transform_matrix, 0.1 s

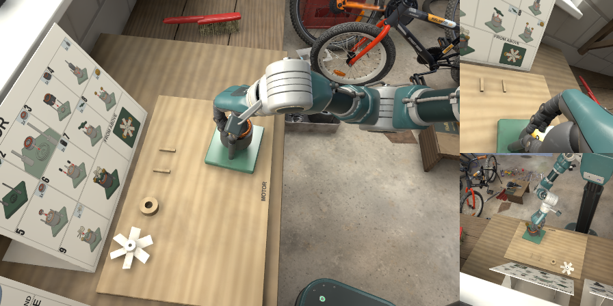R 516 -146 136, 0 1 -100, 92 -40 0, 7, tips 20 38 123, 23 54 125, 5 65 126, -10 43 56, -22 42 51. Camera 365 280 721, 19 -53 -83, -93 -37 3
matrix: 0.400 0.916 0.000 0.516 0.916 -0.400 0.011 -0.146 0.011 -0.004 -1.000 0.136; gripper: 0.007; thumb: 0.020 0.038 0.123; index: 0.023 0.054 0.125; middle: 0.005 0.065 0.126; ring: -0.010 0.043 0.056; little: -0.022 0.042 0.051

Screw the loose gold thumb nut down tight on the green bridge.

matrix: 0.401 0.916 -0.001 0.515 0.916 -0.401 0.012 -0.148 0.011 -0.005 -1.000 0.136; gripper: 0.000; thumb: 0.013 0.055 0.116; index: 0.021 0.046 0.121; middle: 0.005 0.044 0.116; ring: -0.010 0.043 0.055; little: -0.021 0.041 0.051
